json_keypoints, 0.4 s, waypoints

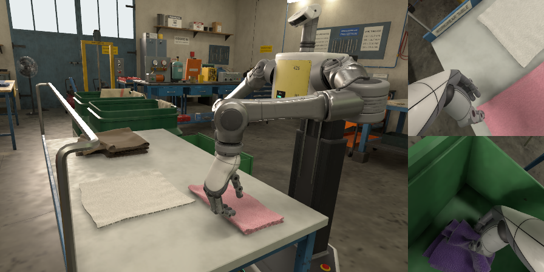R 332 -266 651, 10 -64 -76, -12 75 -65, 9, tips 16 38 135, 25 63 135, 6 64 135, -11 60 132. L 647 427 893, -59 -10 -80, -79 -13 60, 31, tips 15 -27 134, 25 -74 135, 7 -74 135, -11 -75 131. Base. Camera 983 970 1236, -40 -88 -26, -91 40 4
{"right": {"points": [319.1, -189.7, 742.6, 333.5, -277.5, 660.7, 329.9, -255.4, 641.6], "thumb": [16.4, 38.1, 134.9], "index": [24.9, 63.3, 135.1], "middle": [6.2, 64.3, 135.0], "ring": [-11.1, 60.0, 131.7]}, "left": {"points": [718.7, 439.4, 988.4, 627.3, 423.8, 908.1, 667.3, 430.6, 877.3], "thumb": [14.7, -27.2, 134.4], "index": [24.7, -74.3, 135.5], "middle": [6.7, -74.4, 135.2], "ring": [-11.2, -75.2, 131.3]}, "base": [0.0, 0.0, 0.000]}

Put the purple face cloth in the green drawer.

{"right": {"points": [318.3, -183.2, 735.4, 331.9, -266.6, 649.6, 329.4, -251.4, 636.8], "thumb": [18.5, 56.6, 128.8], "index": [23.2, 55.6, 132.1], "middle": [6.1, 62.3, 133.8], "ring": [-11.0, 59.8, 130.9]}, "left": {"points": [719.0, 438.9, 988.5, 627.7, 424.0, 908.0, 667.6, 430.6, 877.5], "thumb": [14.9, -27.6, 134.7], "index": [24.7, -74.4, 135.3], "ring": [-11.4, -74.3, 131.2]}, "base": [0.0, -0.2, 0.000]}
